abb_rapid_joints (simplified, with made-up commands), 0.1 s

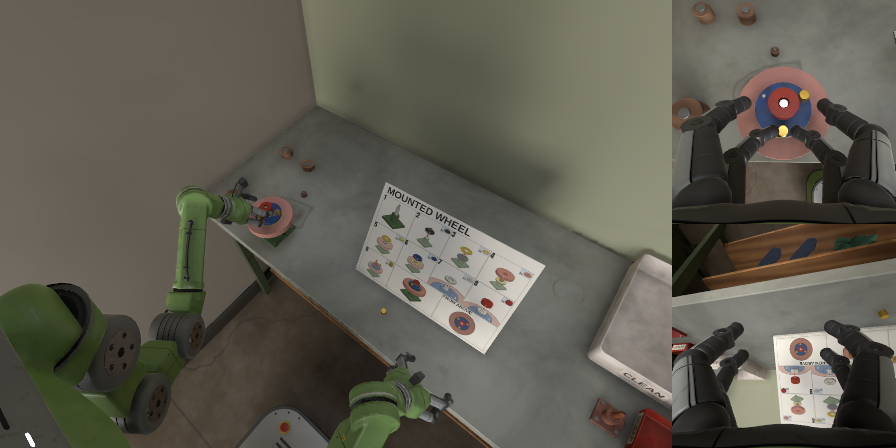R joints -6 -47 62 105 135 107 68, 454 -209 121, 54 -14 -83, 18 98 -5, 90, tips 19 -53 146, 18 53 146, -18 53 147, -18 -53 147. L joints 37 -16 65 68 54 -103 89, 547 437 134, 62 1 -79, 1 -100 -1, 73, tips 18 44 146, 18 -45 147, -18 -13 145, -18 16 145. Torso joints 737. Base. Camera 242 -231 1017, 38 42 -82, 65 -75 -8
T_ROB_R: MoveAbsJ [-5.5,-46.7,61.9,105.4,134.9,107.2,68.1], v10, fine, tool0;
T_ROB_R: g_MoveTo 89.8;
T_ROB_R: Set_thumb [18.6,-52.7,146.4];
T_ROB_R: Set_index [18.4,53.1,146.5];
T_ROB_R: Set_middle [-18.4,53.2,146.6];
T_ROB_R: Set_ring [-18.4,-53.2,146.7];
T_ROB_L: MoveAbsJ [37.3,-16.1,64.6,68.4,53.6,-102.6,89.2], v10, fine, tool0;
T_ROB_L: g_MoveTo 72.9;
T_ROB_L: Set_thumb [18.2,44.3,146.4];
T_ROB_L: Set_index [18.4,-44.6,146.8];
T_ROB_L: Set_middle [-18.4,-13.2,145.3];
T_ROB_L: Set_ring [-18.4,16.3,145.2];
Set_torso [737.1];
Set_base [0.0,0.0,0.0];

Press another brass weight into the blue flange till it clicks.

T_ROB_R: Set_thumb [18.5,-53.2,146.4];
T_ROB_R: Set_index [18.4,53.9,146.4];
T_ROB_R: Set_middle [-18.4,53.6,146.4];
T_ROB_R: Set_ring [-18.4,-52.6,146.8];
T_ROB_L: MoveAbsJ [37.4,-16.1,64.4,68.3,53.6,-102.4,89.1], v30, fine, tool0;
T_ROB_L: g_MoveTo 72.4;
T_ROB_L: Set_thumb [18.2,44.4,146.4];
T_ROB_L: Set_index [18.4,-44.6,146.9];
T_ROB_L: Set_middle [-18.4,-27.2,148.3];
T_ROB_L: Set_ring [-18.4,19.3,147.3];
Set_base [-0.1,-0.1,0.0];
